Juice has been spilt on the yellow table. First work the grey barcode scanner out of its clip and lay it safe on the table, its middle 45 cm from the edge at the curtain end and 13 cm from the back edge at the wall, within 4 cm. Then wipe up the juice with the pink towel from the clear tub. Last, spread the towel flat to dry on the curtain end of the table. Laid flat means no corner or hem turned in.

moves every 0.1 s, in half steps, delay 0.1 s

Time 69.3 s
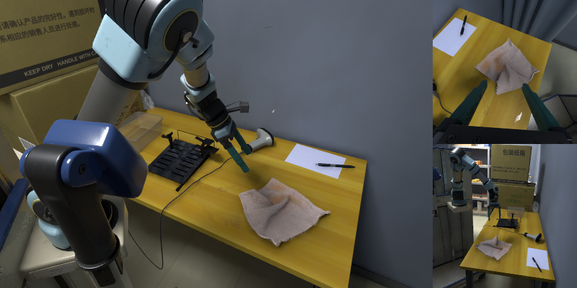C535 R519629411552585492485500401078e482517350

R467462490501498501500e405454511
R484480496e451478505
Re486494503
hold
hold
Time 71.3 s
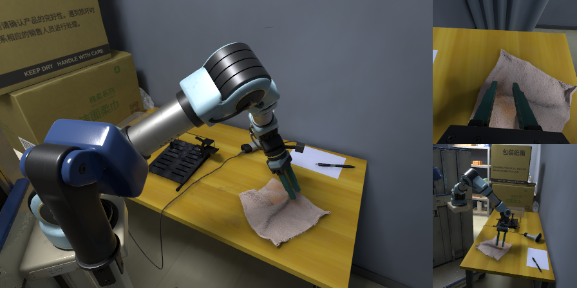C535 R563667410543586472446500416032e509549368

R503534500500500500497
R500530500
R499528499
R499514499
R500504500
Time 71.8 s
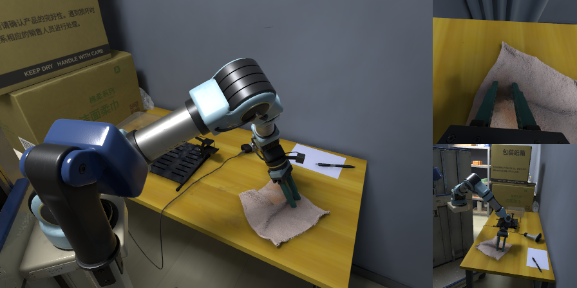C535 R564676410543586472445500416029e513556371

hold
hold
hold
hold
R480504492500496500500
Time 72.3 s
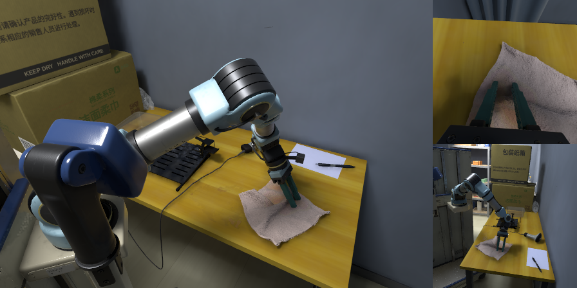C535 R564676410543586471446500416029e513556371

R460504480501490501500
R445504471501486501500
R433504465501484501500e489470475
R429502464500484503500e487470473
R429502464500484503500e489474477
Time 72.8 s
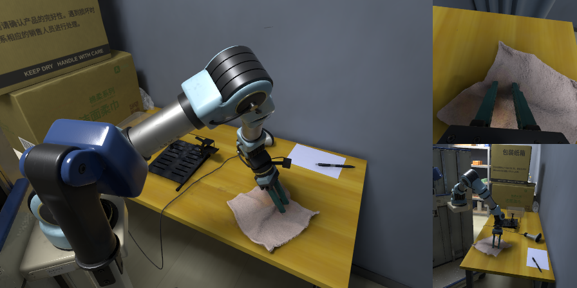C535 R551676404547585477455501411029e510550367

R429504464500484503500
R429504464500484503500
R429502467500484503500
R428502468500484503500
R428504479500488503500
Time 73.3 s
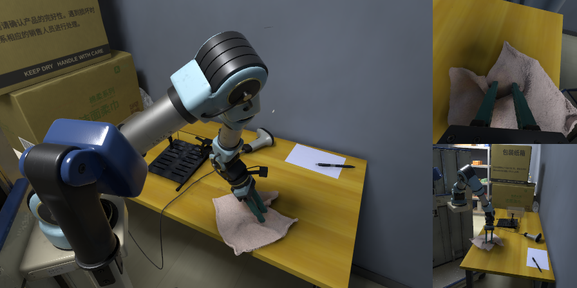C535 R533676395549586485470500405029e507543362

R428502496500492503500
R431502513500494503500
R435502523e502512530
R435502529
R439502533
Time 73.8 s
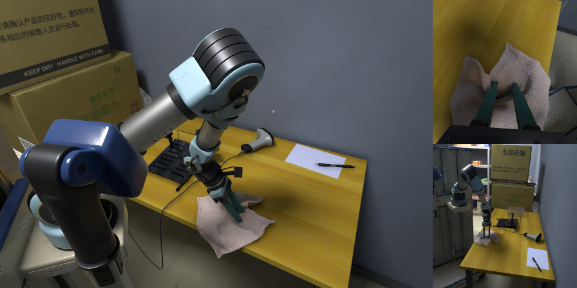C535 R515676397549586488476500403029e506542366

R455502546
R471502558
R483502565
R492502565
R482504558e496518538
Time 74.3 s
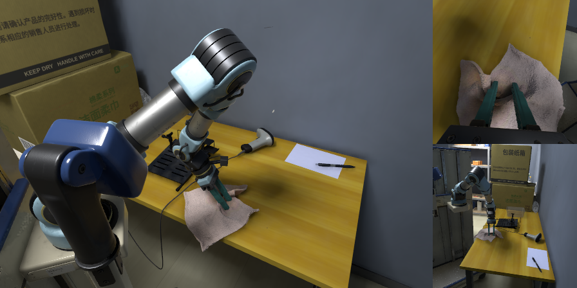C535 R506676411549586487476500403029e504545379

R469504551e495518540
R458502543e492516542
R456504536
R478504528
R504502524
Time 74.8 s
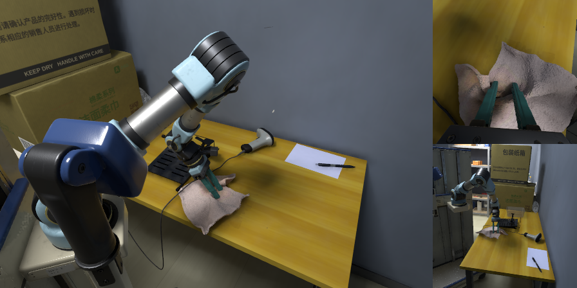C535 R498676423549586488476500403029e502548390

R528502503
R542504480
R539502457
R526502445
R512504436
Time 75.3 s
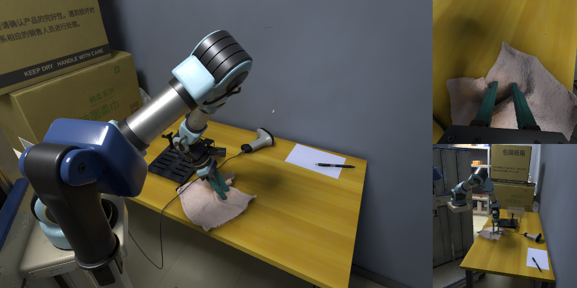C535 R505676419549587488476500403029e503547386

R501502431e511494457
R497502429e512496456
R501502431
R518502439
R535502447
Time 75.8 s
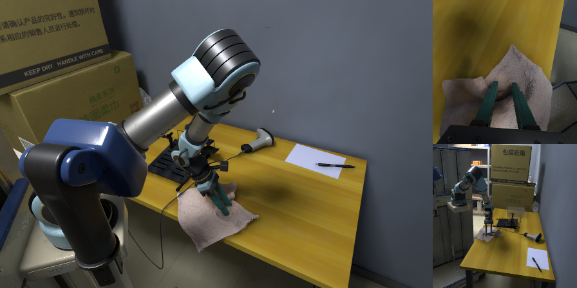C535 R507676402549587488476500403029e505544374

R545502454
R551502460
R552502459
R551502454
R548502449
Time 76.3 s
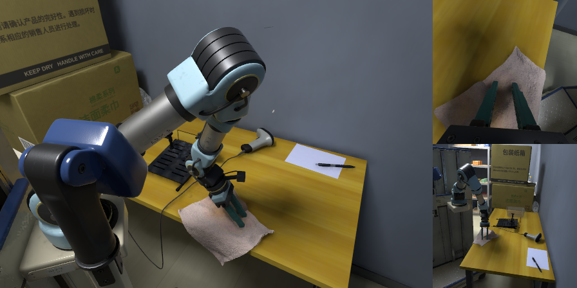C535 R519676391549587488476500403029e506541362

R545502446
R546502445
R545502446e500498449
R539502452e500500455
R529502462e498500467
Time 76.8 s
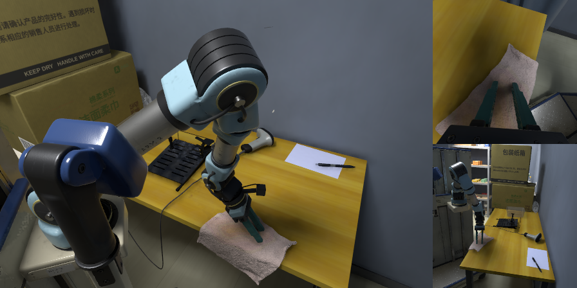C535 R531676377549587488476500403029e505539349

R518502479e500502483
R507502490
hold
hold
hold
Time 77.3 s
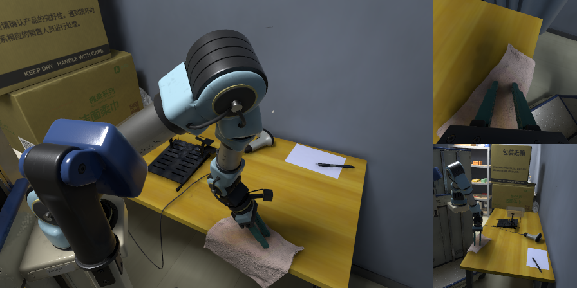C535 R534676373549587488476500403029e505538345

hold
hold
hold
hold
hold
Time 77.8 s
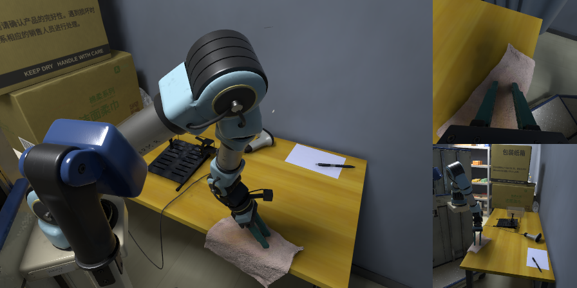C535 R534676373549586488476500403029e505538345

hold
hold
hold
hold
hold
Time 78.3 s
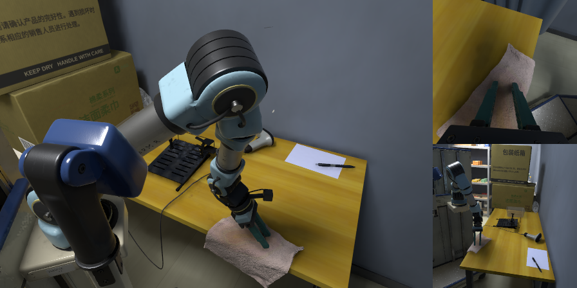C535 R534676373549586488476500403029e505538345

R503502497500496500500
R503502497499488501500
R504502496499482501500e494494497
R504502496501476501500e490488499
R503502494501474501500
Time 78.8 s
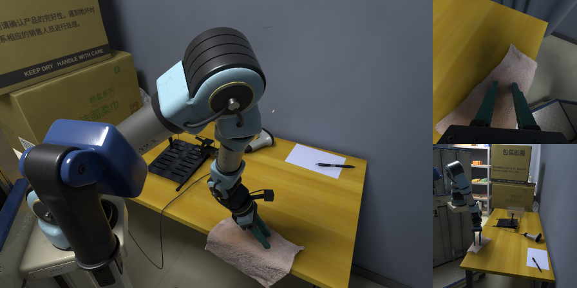C535 R535676373549587493486500401029e504538344

R503502494499474501500e493492490
R503502494499480501500
R503502500500486503500
R511502514
R523502531500498500500
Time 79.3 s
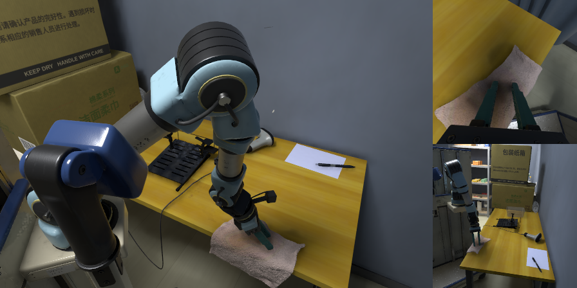C535 R536676373548588502504500400029e502535342

R530502546
R533502552
R536502555
R537502556
R539502558
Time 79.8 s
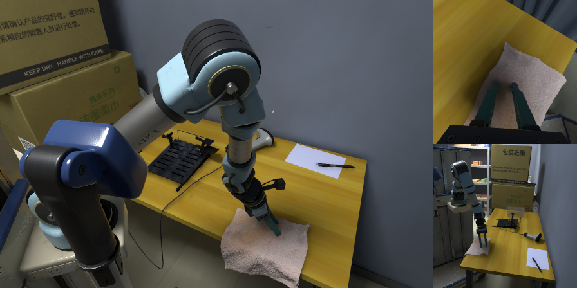C535 R544676386548587502505500400029e503536352

R539502558
R540502559
R541502558
R541502558
R541502558
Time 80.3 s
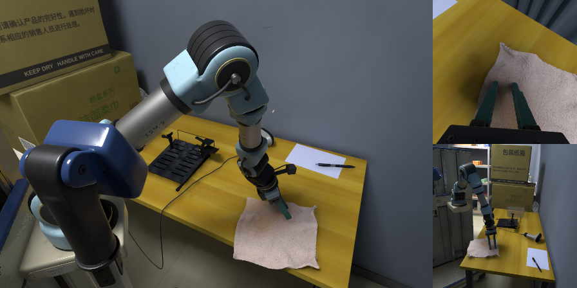C535 R555676401548587502505500400029e503539366

R541502561
R543502559
R541504558
R540502556
R534502551
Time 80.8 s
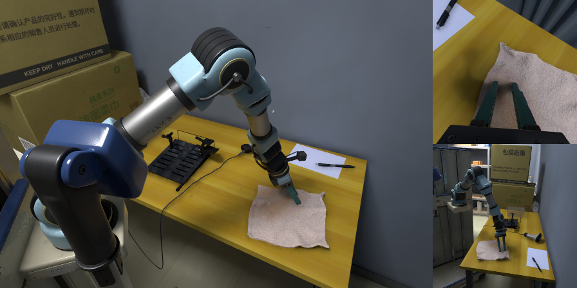C535 R566676417548587502505500400029e503544378

R526504539
R516504521
R506502508500500500500
hold
hold
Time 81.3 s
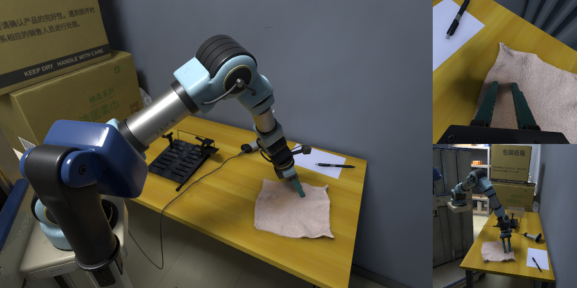C535 R571676424549587502505500400029e505548382

R499484501
R497460500500500500503
R486436494
R467422488501502499506
R446422478501504499500
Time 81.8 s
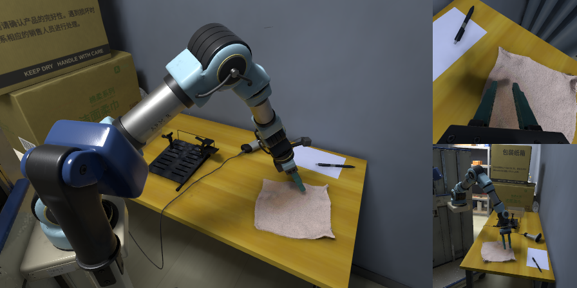C535 R569666423549587502505500400037e502542380

R429430472499506499505
R423436469499506499500
R423436469500506497505
R422436468500508497500
R421436469499508499505
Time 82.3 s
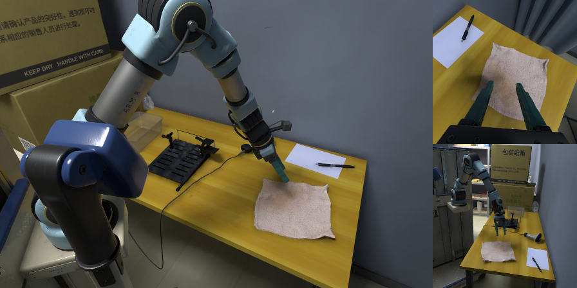C535 R550647415551586500500500400048e484522375

R421436469500506500500
R423438469500506500505
R426440469499508499500
R429444472499506499500
R446456478500504500500
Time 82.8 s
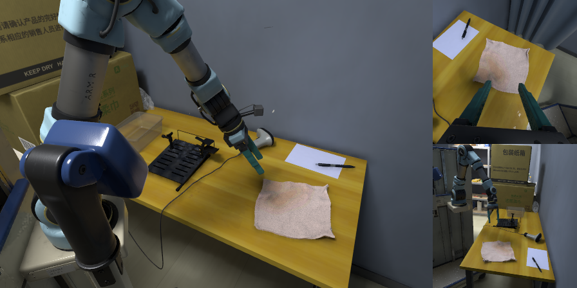C535 R529630407553585496493500400058e461507367

R463470486500504500500
R482486493
R494496497499500501503
hold
R500498500500500500500
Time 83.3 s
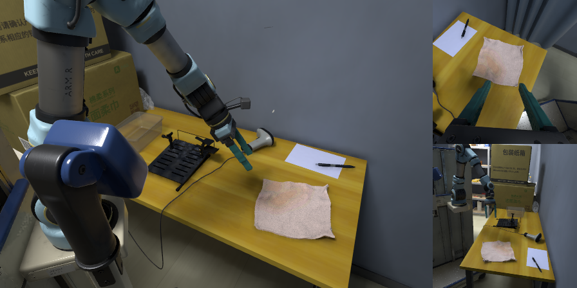C535 R522624404553585495491500400061e449503363

hold
hold
hold
R516512493500500500495
R535524487499500499486
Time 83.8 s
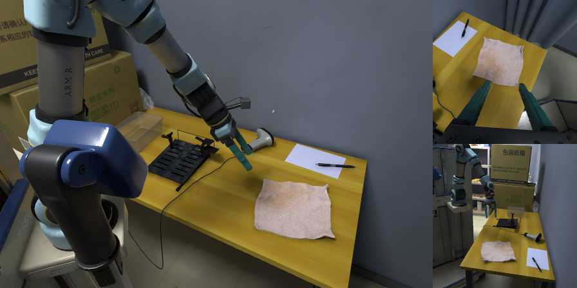C535 R522624404553585495492500400061e449502363

R554538480500500497500
R566550475500500497486
R576556471500500497500e584534509
R579558471501498496490
R580558470
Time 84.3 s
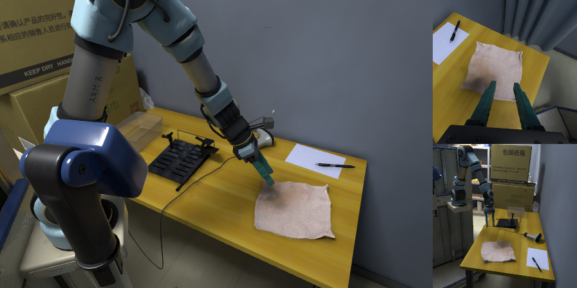C535 R540638398554584495491500400033e466509366

R579556471500498497490
R579556468499500496500
R580556470500500494491
R580558470
R579558471501498496490
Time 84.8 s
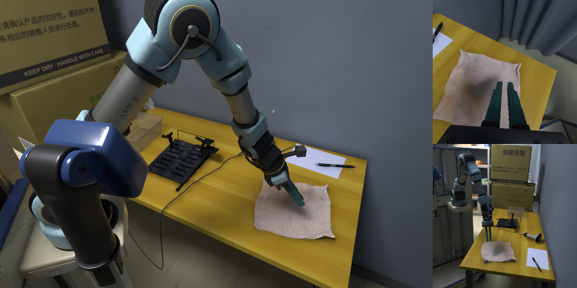C535 R562654389557582495492500400010e488523366

R575556473
R566552475500500497500
R544546484500500497500
R518540493
R506532497
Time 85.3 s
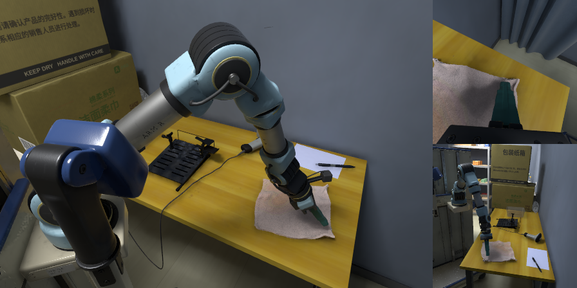C535 R578669383558581496493500400000e504539362

R503526500500500497523
R500514500
R499502501500498500500
R497500500
hold
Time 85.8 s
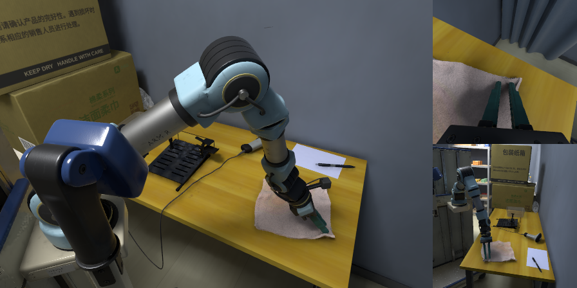C535 R579674383559581496493500400020e508544360

R499498499
R500498500500500500523
hold
hold
R499498499
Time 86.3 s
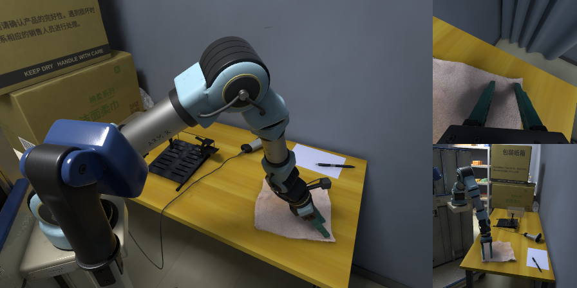C535 R579674383559581496493500400045e508544360

hold
R499502499
R500508500
R500506500
hold
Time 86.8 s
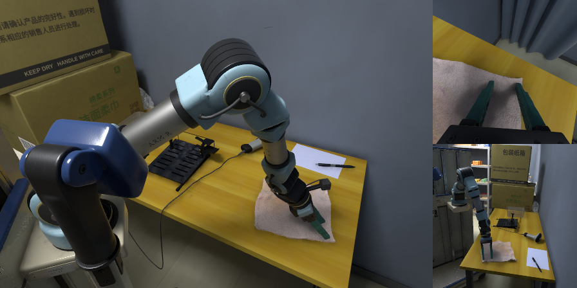C535 R579675383559581496493500400046e508545360

hold
R499482499
R494462500500502500490
R473454504500510500490
R449456509501520501489
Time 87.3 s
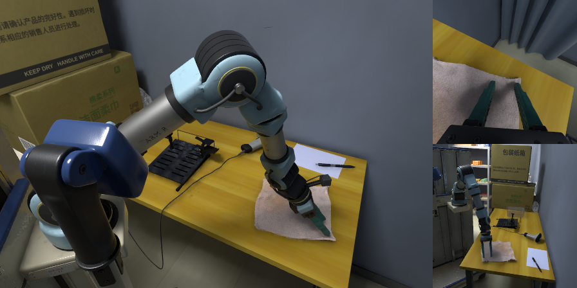C535 R578670383559581495492500400037e506541361

R431474510500530503500
R418494512500534503490
R410502515500536503500
R410500515500536503490
R410502515501536504500
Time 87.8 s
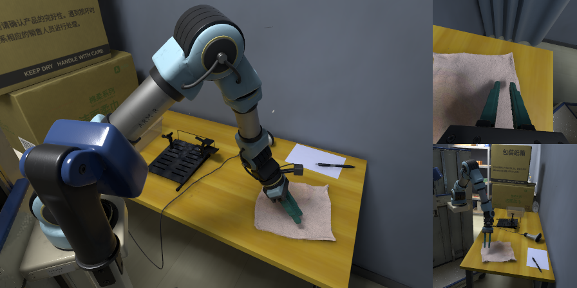C535 R557666387553582479463501407015e498533370

R410502515501536504495e486494528
R414502513500534503500e487498527
R424506512500530503495e490502527
R446518509500520503500e502512524
R473530504500512500500e514522520
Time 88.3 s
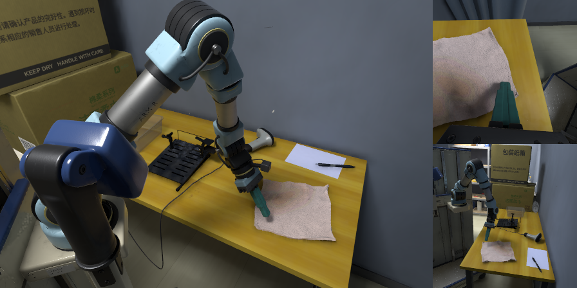C535 R534668391543584466437500422000e493532379

R490532501
R497526500500500500520
R500514500
hold
hold
